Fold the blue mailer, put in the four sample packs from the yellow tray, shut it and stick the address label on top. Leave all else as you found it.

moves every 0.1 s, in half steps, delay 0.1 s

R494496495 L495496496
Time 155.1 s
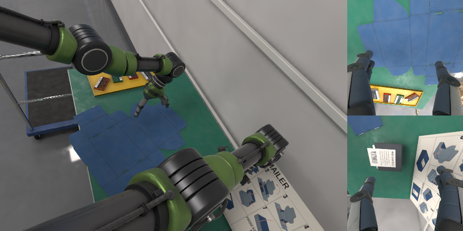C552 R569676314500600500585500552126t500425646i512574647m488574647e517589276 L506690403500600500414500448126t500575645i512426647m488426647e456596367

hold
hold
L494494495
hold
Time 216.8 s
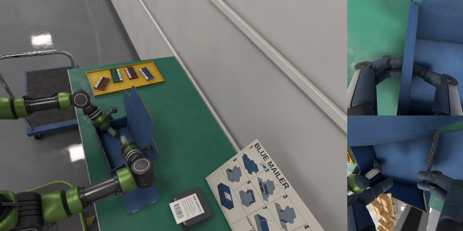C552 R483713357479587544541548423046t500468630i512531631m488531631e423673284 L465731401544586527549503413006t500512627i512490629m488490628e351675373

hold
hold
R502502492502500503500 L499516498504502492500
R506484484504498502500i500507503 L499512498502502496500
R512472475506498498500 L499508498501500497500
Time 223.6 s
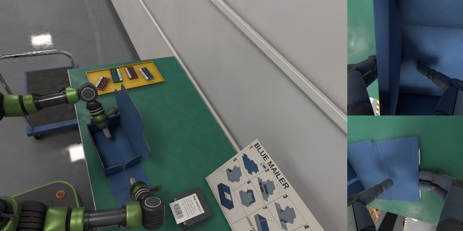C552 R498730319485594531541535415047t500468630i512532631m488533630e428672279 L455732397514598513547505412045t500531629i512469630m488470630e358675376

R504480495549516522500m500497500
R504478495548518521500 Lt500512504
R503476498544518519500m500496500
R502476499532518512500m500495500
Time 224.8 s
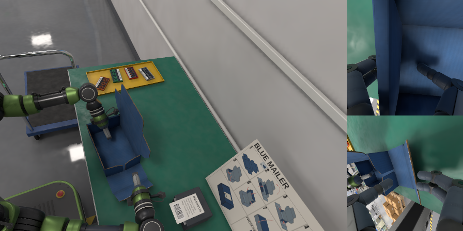C552 R496715323482578560523562425043t500468630i512531631m488525628e424673276 L455732397514598513547505412045t500532629i512469630m488470630e358675376

Rm500500503
Rm500503504
Rm500505504
Rm500506505
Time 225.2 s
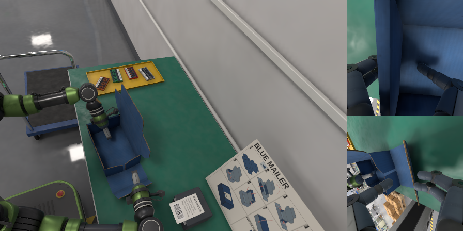C552 R495714323482578560523563426043t500468630i512531631m488525628e424673276 L455732397514598513547505412045t500532629i512469630m488470630e358675376

R500500500m500507505
R505490489m500508505
R512496475m500508505
R520520462m500506503
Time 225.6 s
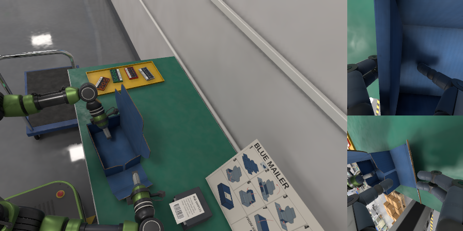C552 R497714321482578560523563426047t500468630i512531631m488533633e425673276 L455732397514598512547505412046t500532629i512469630m488470630e358675376

R524550457500500500500m500501499
R519576468500496500500m500498498 Lt500514504
R505578494500492500500
R484556530m500498499
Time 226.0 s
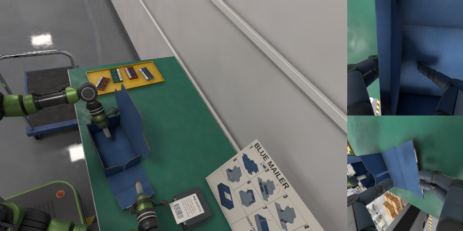C552 R499723317481577561524564427046t500468630i512531631m488532632e431672275 L455732397514598512547505412046t500532629i512469630m488470630e358675376

R473516552m500499499
R470470552
R474436544
R476416540
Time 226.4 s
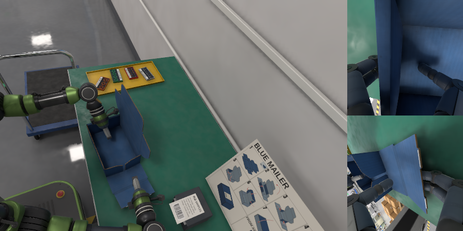C552 R495722324480578560525563427046t500468630i512531631m488531631e427673276 L455732397514598512547505412048t500534629i512469630m488470630e358675376

R474414544500500500500 Lt500511505
R468422553
R463434564500496500500 Lt500510505
R457450572501492502500m500498500
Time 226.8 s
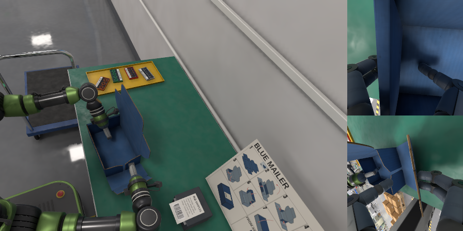C552 R491709332480578559526562426046t500468630i512531631m488532631e421674278 L455731397514598512547504412047t500534630i512469630m488470630e358675376

R453462580501488502500 Lt500510504
R450470582501484502500
R451474584503484501500m500497500 Lt500509504
R449480585503484501500
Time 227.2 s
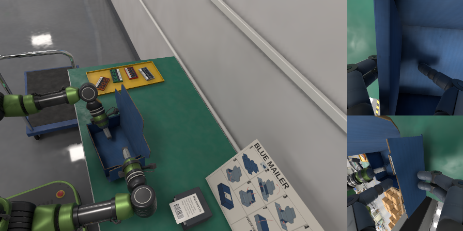C552 R482703346474578557532563429045t500468630i512531631m488531630e419674279 L455731397514598512547504412047t500534630i512469630m488470630e358675376

R456486574503488501500
R470492549 Lt500508504
R495494506502498499500
R526494456502506499500
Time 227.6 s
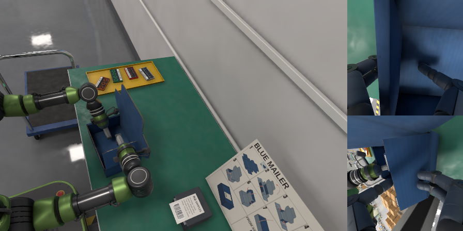C552 R478701353472578556535563431045t500468630i512531631m488530631e419674281 L455731397514598512547504412047t500533630i512469630m488470630e358675376

R549494416502510496500m500500499
R562494392504514495500m500501500 Lt500507503
R565496386504514492500
R566496383504514492500
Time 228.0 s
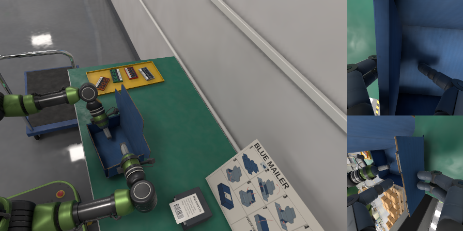C552 R488700337479577560532564430046t500468630i512531631m488531631e420674279 L455731397514598512547504412047t500533630i512469630m488470630e358675376

R566498383504516492500
R567498382506516491500 Lt500506503
R557500399504514492500
R539500433503510493500
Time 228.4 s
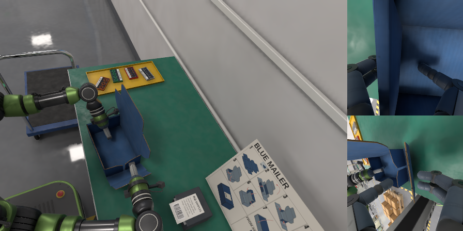C552 R497700321486576564529565429046t500468630i512531631m488531631e424673275 L455732397514598512547504412047t500533630i512469630m488470630e358675376

hold
Lt500506504
hold
hold
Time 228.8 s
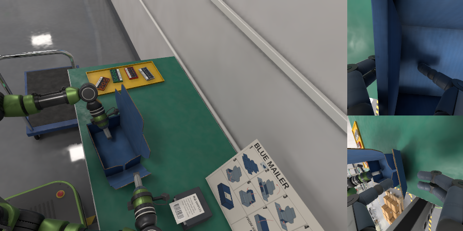C552 R499700317489576564528564429046t500468630i512531631m488531631e425673275 L455732397514598512547504412046t500533630i512469630m488470630e358675376

R507534496507500496500
R514570493512500489500
R509596503517500486500 Lt500506503
R496594519519498482500
